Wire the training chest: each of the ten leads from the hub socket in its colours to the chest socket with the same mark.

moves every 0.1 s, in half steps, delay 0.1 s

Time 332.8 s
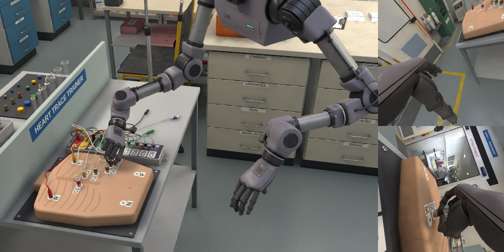C533 R427741551458571444545463419000t512536608i522557610m505543566r488541559l473539553e498686638 L548723489500600500582500558096t515512623i526395624m505394625r484394622l460398603e640665540

Rt503492500i500507500m500501509r500499507l500499505
Rt501497500m500501509
Ri500501500r500500502
Rt500501500i500499500
R504498498504500502500m500502504
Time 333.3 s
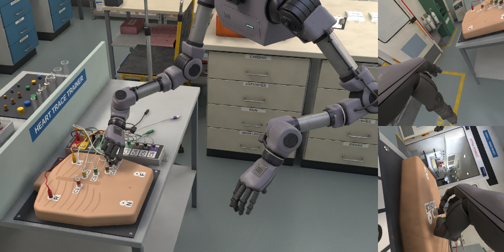C533 R427741552458571444545463419011t515528609i523565609m505543575r489540567l473538559e498686638 L548724490500600500582500558096t515512623i526395624m505394625r484394622l460398603e640665540

R508492501508500505500t500499500m500502503
R516484505513500511500t500499500
R523476515517500515500i500501500m500501500
R530472536521502509500m500499498
R534476556524504496500m500499497
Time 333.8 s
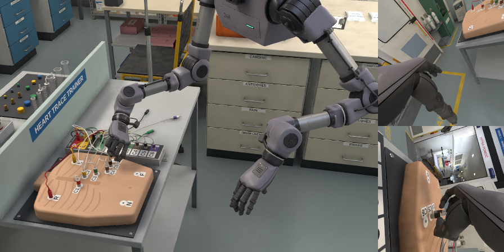C533 R430737554452573452547475416012t515528608i523565609m505545578r489540566l473538559e505687638 L548723489500600500582500558096t515512623i526395624m505394625r484394622l460398603e640665540

R535484574523506484500m500499497
R538490584520506475500
R538496592518508469500
R538500594518508467500
R538502592520508467500
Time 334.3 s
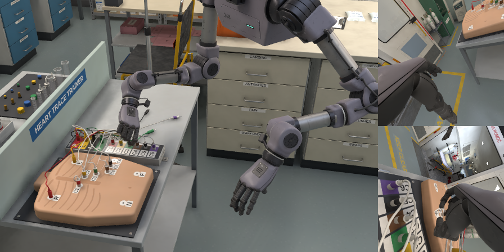C533 R441734576465589469538483409012t515528608i523565610m505544574r489540566l473538559e516690648 L548723489500600500582500558096t515512623i526395624m505394625r484394622l460398603e640665540

R538504592520508467500
R538506592518508467500
R538508594518508467500
R536508590518506469500
R536510590520506469500
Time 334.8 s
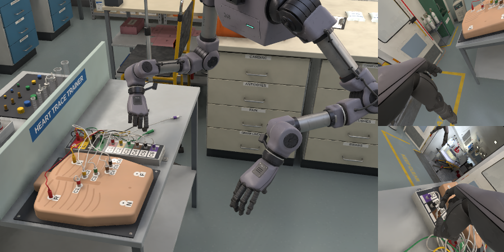C533 R452736601492599487527489404012t515528608i523565610m505544574r489540566l473538559e516689668 L548723489500600500582500558096t515512623i526395624m505394625r484394622l460398603e640665540

R538512592520508467500
R538516592518508467500
R538520592518508469500
R536526592520508469500
R536536590518508469500
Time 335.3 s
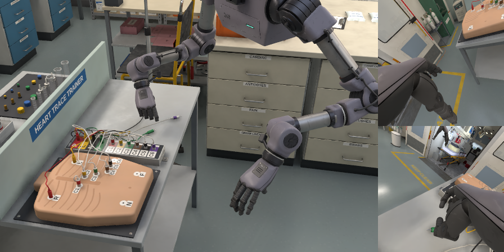C533 R463740626520598503519500402012t515528608i523565610m505544574r489540566l473538559e512682691 L548723489500600500582500558096t515512623i526395624m505394625r484394622l460398603e640665540

R536542586516508469500
R531542574514506473500
R526538562513504479500
R517528543509504485500
R512518527507502491500
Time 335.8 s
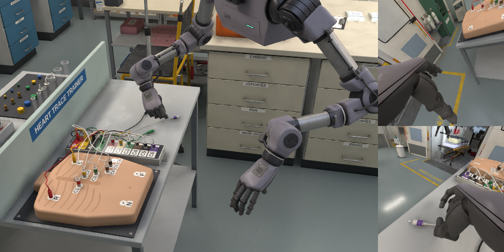C533 R472750646543589514514509401012t515528608i523565610m505544574r489540566l473538559e510676702 L548723489500600500582500558096t515512623i526395624m505394625r484394622l460398603e640665540

R505508512504500496500
R502502502
hold
hold
R508504503500504500500
R517508509500508500500
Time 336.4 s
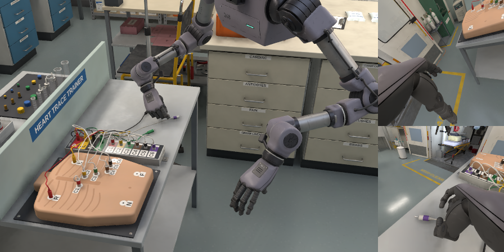C533 R474751649546588516514510402012t515528608i523565610m505544574r489540566l473538559e509676702 L548723489500600500582500558096t515512623i526395624m505394625r484394622l460398603e640665540

R529516516500512500500
R533522520500514500500
R529528516500510500500
R516528507
R504524500500502500500
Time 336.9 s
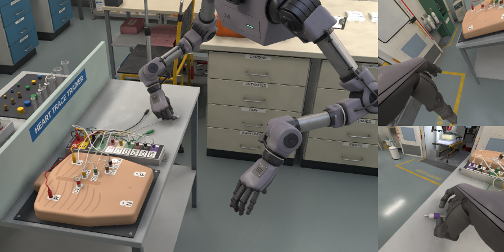C533 R480756652547587512505511401012t515528608i523565610m505544574r489540566l473538559e515673706 L548724490500600500582500558096t515512623i526395624m505394625r484394622l460398603e640665540

R500518500
hold
hold
R500504500t500503501i500497501
Rt500505501i500496501
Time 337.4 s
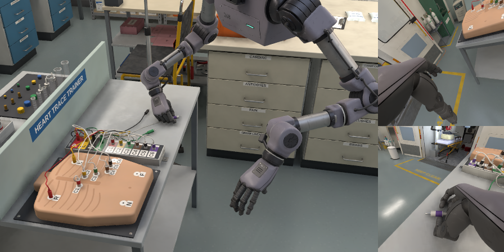C533 R481759652547587511504510401012t516528608i523565609m505544574r489540566l473538559e516675704 L548724489500600500582500558096t515512623i526395624m505394625r484394622l460398603e640665540

hold
Rt499503500i499495500
R502506502i500495500
Rt499502500i500495500
Ri500496501
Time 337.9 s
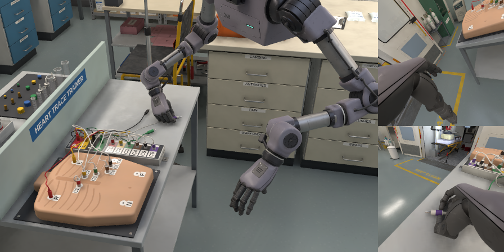C533 R481759652547587511504510401004t517532608i522559609m505544574r489540566l473538559e516675704 L548724489500600500582500558096t515512623i526395624m505394625r484394622l460398603e640665540

Rt499499500i500499500
Rt500503499i500497499m500500498r500501498l500500499
Rt500507497i500493496m500500497r500500497l500500497
Rt500509497m500500497r500500497
R502504502500500500500m500500497r500500497
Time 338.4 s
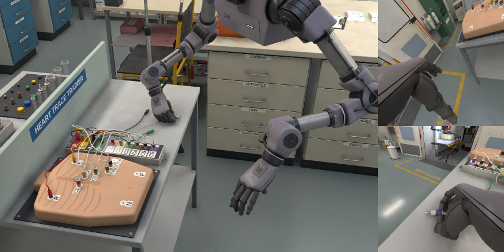C533 R481759652547587511504510401002t517533607i522556608m505544573r489540565l473538558e516675704 L548724489500600500582500558096t515512623i526395624m505394625r484394622l460398603e640665540

Rm500500497r500500497l500500498
Rm500500497r500500497l500500498
hold
R502496500t500511496i499490495m500500497r500501497l500501498
R500486500t501512495i499489494m500500497l500501498
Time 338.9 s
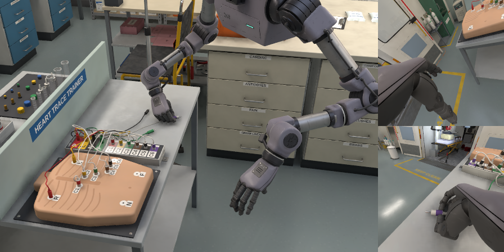C533 R481759652547588511504510401001t517533607i522556608m505544568r489540560l473538555e516675704 L548724489500600500582500558096t515512623i526395624m505394625r484394622l460398603e640665540

R496468494500500502500t501511496i499490495m500500497r500501497l500501498
R485450487496498504500t502507498i500494498m500500497r500501498l500501498
R470440472493496511500t502505498i500496498
R451440453489494517500t502506497i500495497m500501498r500501499l500501499
R440440436487494523500r500501499l500501499
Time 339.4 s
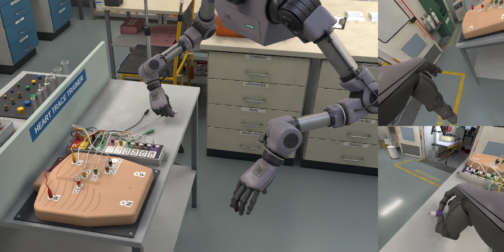C533 R478750649543590510505508400001t515534608i522555609m505544564r488542557l472539552e513671709 L548723489500600500582500558096t515512623i526395624m505394625r484394622l460398603e640665540

R435440430486494525500t501506498i500495498r500501499
R435444430486492527500
R439450430484492527500i499494497
R443456426482490529500i499495497
R447462425482490531500
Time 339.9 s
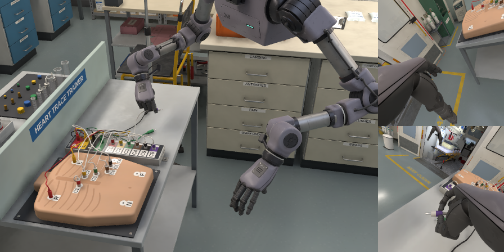C533 R460735631521598500511497401001t515534608i522555609m505545563r488543556l472540551e507674704 L548723489500600500582500558096t515512623i526395624m505394625r484394622l460398603e640665540

R451468425480490531500
R455474427480490533500
R457478429480492533500i500494497
R459480429482492533500i500495497
R457480427482490533500
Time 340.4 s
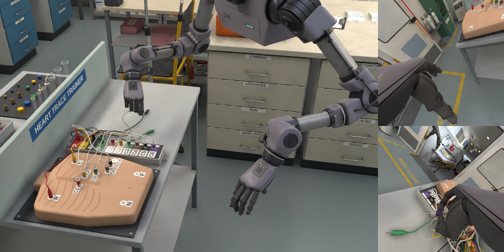C533 R446727611493598483522485404001t515534608i522555609m505545563r488543555l472540551e506682690 L548723489500600500582500558096t515512623i526395624m505394625r484394622l460398603e640665540

R457482423480490533500
R460486416480490533500
R464492406482492531500i500494497
R465500396484492529500i500495497
R469506394486492527500i500494497
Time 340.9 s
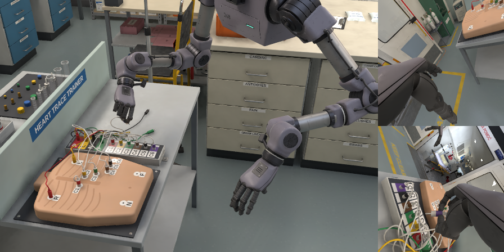C533 R434723589468588466536478409001t515534608i522555609m505545563r488543555l472540551e507688668 L548724490500600500582500558096t515512623i526395624m505394625r484394622l460398603e640665540

R475512395487494523500t502508496i500493496
R479516397487494521500t502509496i499492495
R484524413489496519500t502510495i499491494
R488538439493498512500t502512495i499490494
R494544470496498506500t502513494i499489493
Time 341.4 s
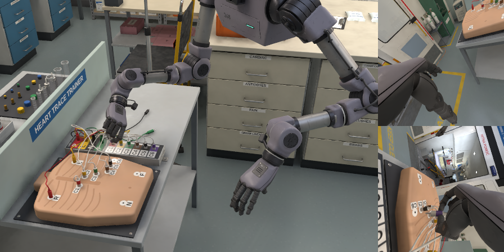C533 R427726561453575454546476415001t515534608i522555609m505545563r488543555l472540551e506688643 L548723489500600500582500558096t515512623i526395624m505394625r484394622l460398603e640665540

R499538490
R500526498t502510495i499490494
Rt502506497i499494497
Rt503505498i500495498
hold
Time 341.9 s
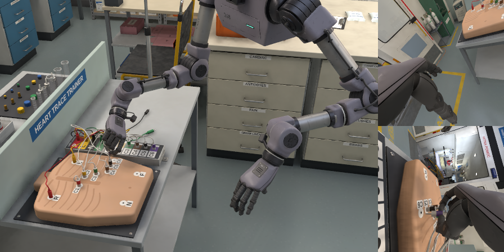C533 R426734557451573452548476415001t514534608i522555609m505545563r488543555l472540551e504688640 L548723489500600500582500558096t515512623i526395624m505394625r484394622l460398603e640665540

Rt502505498
hold
R502504502498500498500
R504510504493500492500
R502514502491500493500
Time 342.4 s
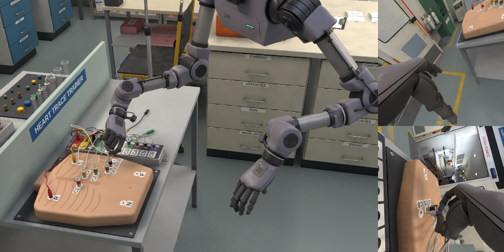C533 R426734557452573452548476416001t515534608i522555609m505545563r488543555l472540551e504688640 L548723489500600500582500558096t515512623i526395624m505394625r484394622l460398603e640665540

R498512496
R497510492498500498500
R497508492
R500506498
R504504504
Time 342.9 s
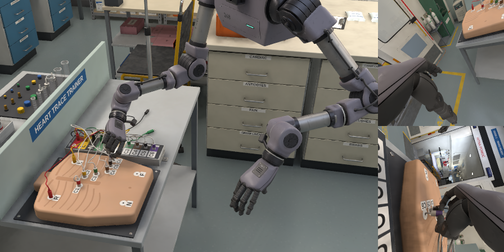C533 R426737556454573449546470417001t515534608i522555609m505545563r488543555l472540551e501687641 L548723489500600500582500558096t515512623i526395624m505394625r484394622l460398603e640665540

R509502507
R511502509
R511502511t502507497i500493496
R511504511t502508496i499492495
R509502507t502510496i499491495
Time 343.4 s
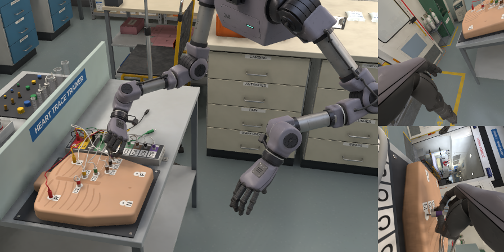C533 R428737558454573449547470417001t514533608i522555609m505545563r488543555l472540551e503688643 L548723489500600500582500558096t515512623i526395624m505394625r484394622l460398603e640665540

Rt503512495i499489494
Rt504514494i499488493
R502502502t504513494i499489494
Rt504514494i499488493
R502504502t505521488i498481487m500500501r500500501
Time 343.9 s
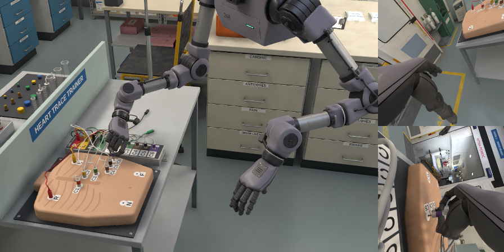C533 R429737559454573449547470417001t513534609i522555609m505545563r488543555l472540551e504688643 L548723489500600500582500558096t515512623i526395624m505394625r484394622l460398603e640665540

R500508502t507527483i498476481
R500514504498500498500t507528482i498476480
R500522506496500496500i498475480m500500499
R499526510496500496500r500500499
R497528514496500494500
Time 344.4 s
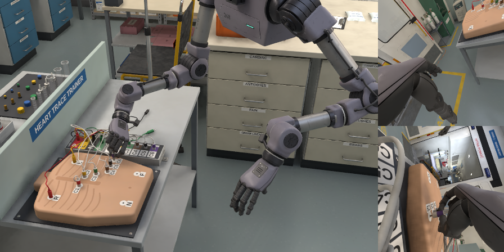C533 R429739559455572447546468417000t510537608i522555609m505545563r488543556l472540551e503688644 L548723489500600500582500558096t515512623i526395624m505394625r484394622l460398603e640665540

R497528514
R499528514500500498500
R503524512
hold
R505522514
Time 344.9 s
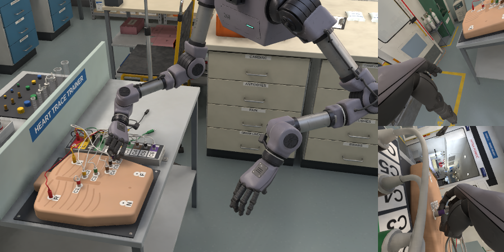C533 R429741559457571444545463419000t509540606i522556610m505545562r488543555l472540551e501688645 L548723489500600500582500558096t515512623i526395624m505394625r484394622l460398603e640665540

R507522516
R505522518
hold
R503522516
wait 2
R501510508t511521487i498474480
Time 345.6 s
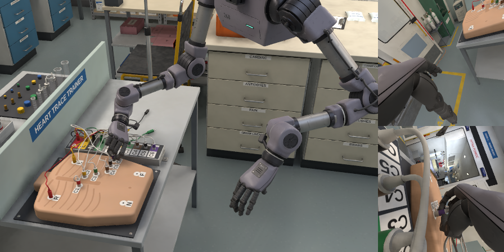C533 R428742559457571444545463419000t509540606i522556610m505545563r488543555l472540551e501688646 L548723489500600500582500558096t515512623i526395624m505394625r484394622l460398603e640665540

R500502502t509517491i498478485
R498500500502500500500t509512494i499481489m500500499r500501499l500501499
R498498500t508511495i499484491
Rt507506497i499490494m500500502r500499502l500499501
Rt505498500i500500498m500498507r500499505l500499504
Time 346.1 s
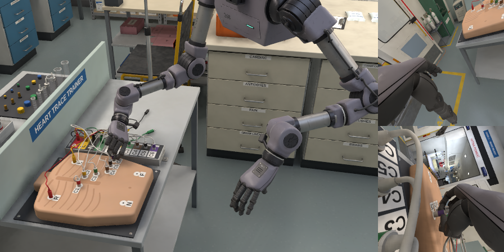C533 R429741559458572445545464418000t510538607i522556610m505545562r488544555l472541550e501688645 L548723489500600500582500558096t515512623i526395624m505394625r484394622l460398603e640665540

Rt504492501i501508499m500500508r500498508l501498507
Rt505491501i501508499m500499510l500499505
Rt504492501i501507500m500501509r500499507l500499505
Rt501497500i500503500m500500506r500498506l500499503
Rm500501506r500499503
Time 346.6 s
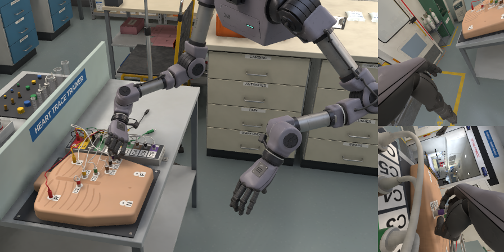C533 R428741560457572445545464418010t515529608i522564609m505543572r489541564l473539557e501688645 L548723490500600500582500558096t515512623i526395624m505394625r484394622l460398603e640665540

Ri500499500l500499501
R504498498502500502500r500500499
R508492501506500506500i500500501
R516482507513500511500i500501500
R523472515517500515500
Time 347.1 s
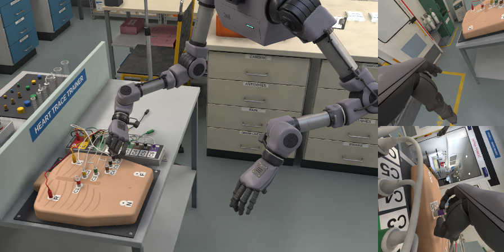C533 R429740560456572446545466418011t515528608i522564610m505544577r489540566l473537559e503688645 L548723489500600500582500558096t515512623i526395624m505394625r484394622l460398603e640665540

R530458526521500509500t500499500m500500498
R535444538522502499500m500500497
R535446552521504485500
R534458564520506475500m500500498
R531474570520508469500
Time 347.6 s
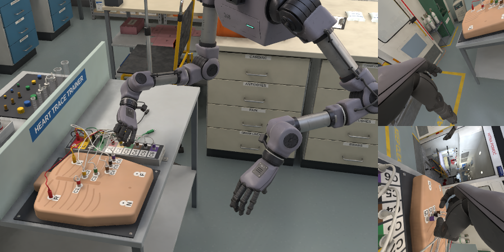C533 R437729569454580460545482413012t515528608i523565609m505544575r489540566l473537559e516690646 L548723489500600500582500558096t515512623i526395624m505394625r484394622l460398603e640665540

R527490572520508467500
R525500573520506467500
R523504571520506469500
R525504571520506467500
R525504571520506467500
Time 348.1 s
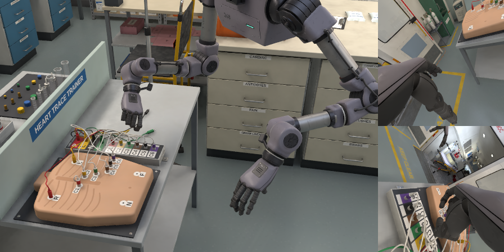C533 R445727588477595478535487407012t515527608i523565609m505544574r489540566l473537559e515690659 L548723489500600500582500558096t515512623i526395624m505394625r484394622l460398603e640665540

R523504569520506469500
R523506571520506469500
R523506571520506467500
R521508571520506467500
R516518565520506469500
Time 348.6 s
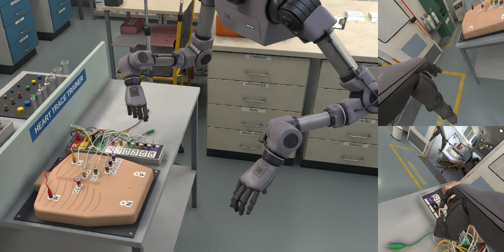C533 R453728608506600497527495404012t515527608i523565609m505544574r489540566l473537559e508687675 L548723489500600500582500558096t515512623i526395624m505394625r484394622l460398603e640665540

R510530557520506469500
R497546540518506471500
R484558527518506473500
R479564515516506475500
R479558509513504479500
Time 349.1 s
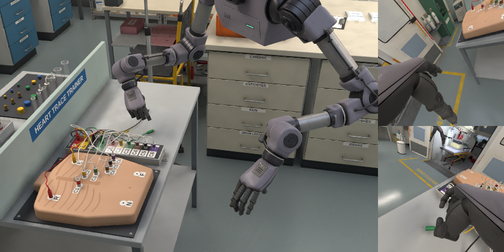C533 R455738622533594512521505402012t515527608i523565609m505544574r489540566l473537559e500685679 L548724489500600500582500558096t515512623i526395624m505394625r484394622l460398603e640665540

R482546505509504485500
R490528503505502492500
R496516502504500498500
hold
hold
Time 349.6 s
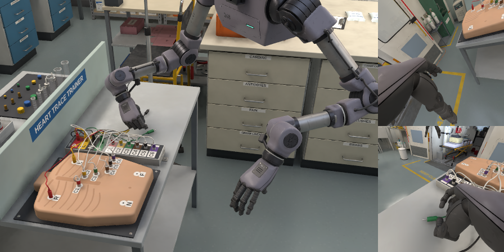C533 R452748623545587518520510402012t515527608i523565609m505544574r489540566l473537559e493685670 L548723489500600500582500558096t515512623i526395624m505394625r484394622l460398603e640665540

hold
R502504498500498500500
R504508498500494500500
R510516499500488500500
R514526501500484500500
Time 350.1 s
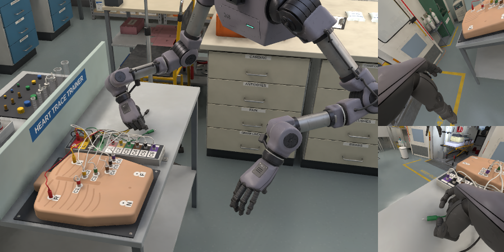C533 R452749623544588519521510403012t515527608i523565609m505544574r489540566l473537559e494685669 L548723489500600500582500558096t515512623i526395624m505394625r484394622l460398603e640665540

R516532501500482500500
R514532499500484500500
R508530499500490500500
R504526500
R500520502
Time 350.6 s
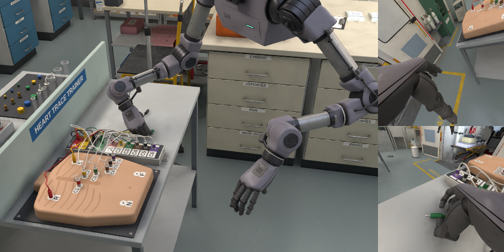C533 R455756623542587525534510406012t515527608i523565609m505544574r489540566l473537559e494686662 L548723489500600500582500558096t515512623i526395624m505394625r484394622l460398603e640665540

R500514500
R500510500
hold
Rt500502501i500499501
Rt500505501i500496501
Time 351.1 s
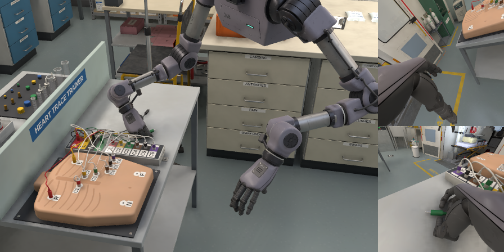C533 R455759623542588525534510407012t516527608i523565609m505544574r489540566l473537559e493686661 L548724489500600500582500558096t515512623i526395624m505394625r484394622l460398603e640665540

hold
Ri499496500
Rt499502500i500496500
Ri500496500
Rt499502501i500496501
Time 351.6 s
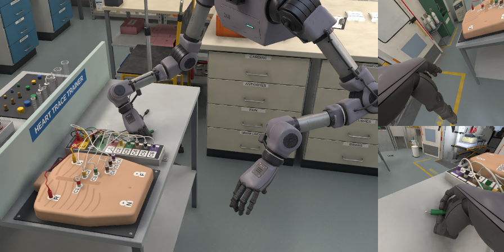C533 R455759623541588525534510407005t517532608i522560609m505544574r489540566l473537559e493686661 L548724489500600500582500558096t515512623i526395624m505394625r484394622l460398603e640665540

Rt499503501i500496501
Rt499500500i500500501
Rt499504498i500496498m500499498r500500499l500500499
Rt500508497i500493496m500500497r500500497l500500497
Rt500509497i499492496m500500497
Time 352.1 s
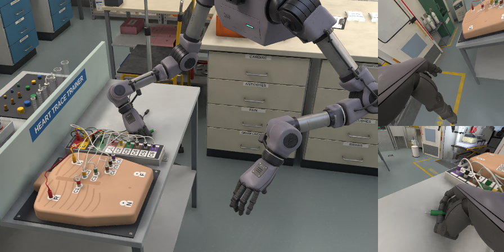C533 R455759623541588524534510407003t517532608i522557609m505544574r489540566l473537559e493686661 L548724489500600500582500558096t515512623i526395624m505394625r484394622l460398603e640665540

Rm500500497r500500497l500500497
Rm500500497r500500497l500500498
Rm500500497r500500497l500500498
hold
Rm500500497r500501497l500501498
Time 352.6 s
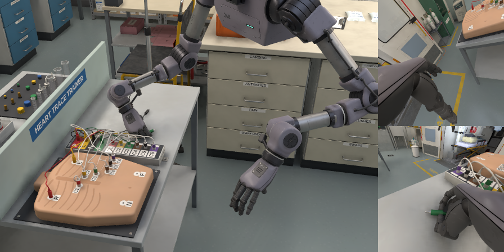C533 R455759623541588525534510407001t516534607i522556608m505544568r489540561l473537555e493686660 L548723489500600500582500558096t515512623i526395624m505394625r484394622l460398603e640665540

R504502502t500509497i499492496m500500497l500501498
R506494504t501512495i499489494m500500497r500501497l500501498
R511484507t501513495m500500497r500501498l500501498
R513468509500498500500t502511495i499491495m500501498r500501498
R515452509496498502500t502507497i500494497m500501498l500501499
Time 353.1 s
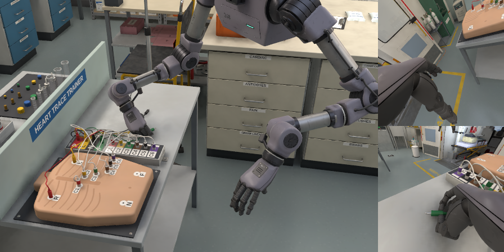C533 R457757624541588525534510407000t514534608i522555608m505544564r488542557l473539552e494686662 L548723489500600500582500558096t515512623i526395624m505394625r484394622l460398603e640665540

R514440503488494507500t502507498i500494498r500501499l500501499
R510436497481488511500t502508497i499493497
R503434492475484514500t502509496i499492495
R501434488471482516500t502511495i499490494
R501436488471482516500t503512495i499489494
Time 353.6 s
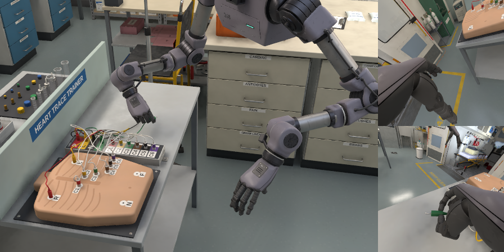C533 R458741623530594515543500410001t514534608i522555609m505545563r488543556l472540551e500686674 L548723489500600500582500558096t515512623i526395624m505394625r484394622l460398603e640665540

R499440486471484516500t503513494i499488493
R496446476471484516500t504513494
R496456466471482516500
R497468452471482516500t504511495i499490494
R494478442471484516500t503510496i499491495
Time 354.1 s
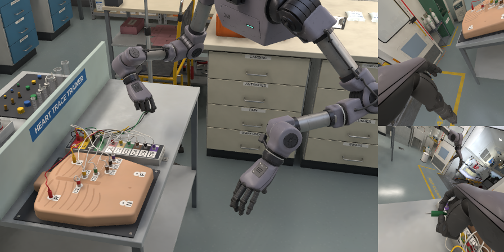C533 R457727616514599493558486420000t514535608i522555609m505545563r488543556l472540551e500683683 L548724489500600500582500558096t515512623i526395624m505394625r484394622l460398603e640665540

R494484436471484516500t503506497i500495497
R494490432471484516500
R493492430471482518500
R493492430471482518500
R491490430471482518500
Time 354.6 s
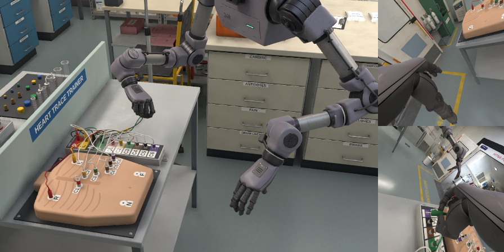C533 R455723598502595468572477435001t515534608i522555609m505545563r488543556l472540551e501686672 L548723489500600500582500558096t515512623i526395624m505394625r484394622l460398603e640665540

R492490434473484516500
R492492440475486516500
R494494446477488514500
R496496462485490509500
R497496478490494507500
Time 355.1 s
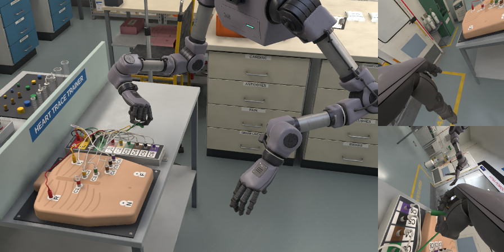C533 R453721581496585448583474451001t515534608i522555609m505545563r488543556l472540551e501688659 L548723489500600500582500558096t515512623i526395624m505394625r484394622l460398603e640665540

R499498490
hold
hold
hold
R499502490
R501502478498498500500
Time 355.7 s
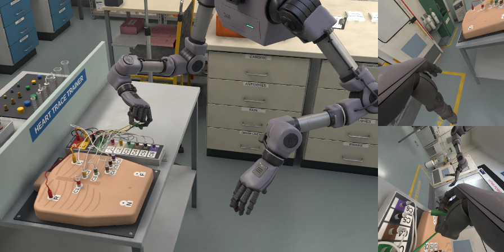C533 R453721579495584445585475453001t515534608i522555609m505545563r488543556l472540551e501688657 L548723489500600500582500558096t515512623i526395624m505394625r484394622l460398603e640665540

R499502456494496502500
R500504440492496505500
R501506430492496507500
R501506426492496507500t501507497
R499506424492494505500t501509497i499492496
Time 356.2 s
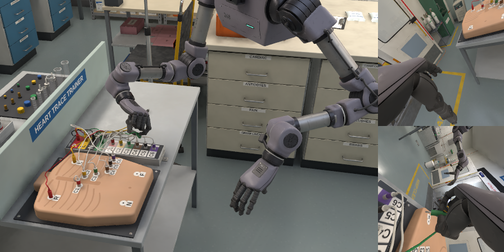C533 R453722565494580441587475457001t515534608i522555609m505545563r488543556l472540551e501688645 L548723489500600500582500558096t515512623i526395624m505394625r484394622l460398603e640665540

R499506424492494505500t501510496i499491495
R501506424490496507500t502512495i499490494
R503508426492496507500t503513494i499488493
R501512430492496505500t503514493i499487492
R500518436492496505500
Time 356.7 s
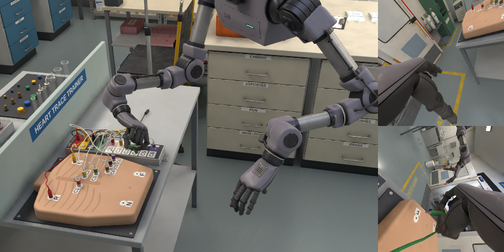C533 R453724545494575435590476463000t514535608i522555609m505545563r488543556l472540551e499683628 L548724489500600500582500558096t515512623i526395624m505394625r484394622l460398603e640665540

R499532458
R501542478498498502500
R499540492t503512494i499489493
R500530498t503511495i499490494
R500516500t502507497i499494497
